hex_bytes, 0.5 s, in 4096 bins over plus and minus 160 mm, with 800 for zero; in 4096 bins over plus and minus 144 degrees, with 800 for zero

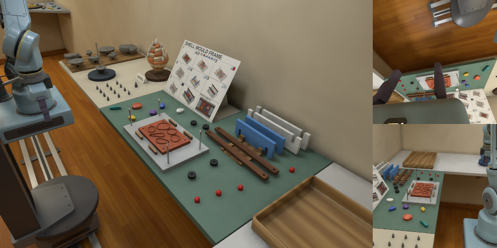R -444 400 712, 0 100 0, -55 0 83, 72. Base. Camera 657, 0 55 84, 100 0 0

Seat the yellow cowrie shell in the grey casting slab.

295ADB8427FE80791D307800800800
